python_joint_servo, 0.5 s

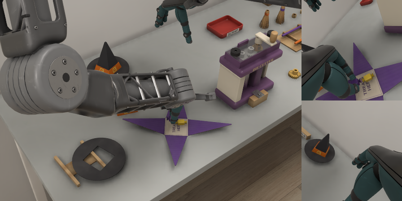R joints -49 16 -18 129 -8 -41 7, 221 -137 171, 1 0 -100, 94 34 1, 96, tips 15 -12 123, 21 106 124, 4 106 125, -13 107 122. L joints -41 11 -55 90 -74 -43 78, 26 -37 45, 0 0 -100, -95 31 0, 3, tips 16 -34 124, 17 -57 126, 7 -45 63, -11 -43 56. Torso joints 701. Base. Camera -629 335 826, 65 -31 -69, -43 -90 0
right.servo_j([-0.862, 0.282, -0.314, 2.256, -0.135, -0.712, 0.115])
right.gripper.move(0.096)
right.move_thumb(0.015, -0.012, 0.123)
right.move_index(0.021, 0.106, 0.124)
right.move_middle(0.004, 0.106, 0.125)
right.move_ring(-0.013, 0.107, 0.122)
left.servo_j([-0.718, 0.198, -0.966, 1.564, -1.298, -0.748, 1.361])
left.gripper.move(0.003)
left.move_thumb(0.016, -0.034, 0.124)
left.move_index(0.017, -0.057, 0.126)
left.move_middle(0.007, -0.045, 0.063)
left.move_ring(-0.011, -0.043, 0.056)
torso.move(0.701)
base.move(0.000, 0.000, 0.000)

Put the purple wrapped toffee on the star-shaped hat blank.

right.servo_j([-0.862, 0.283, -0.314, 2.256, -0.134, -0.711, 0.115])
left.servo_j([-0.705, 0.190, -0.967, 1.532, -1.309, -0.738, 1.383])
left.gripper.move(0.000)
left.move_thumb(0.016, -0.046, 0.121)
left.move_index(0.018, -0.044, 0.121)
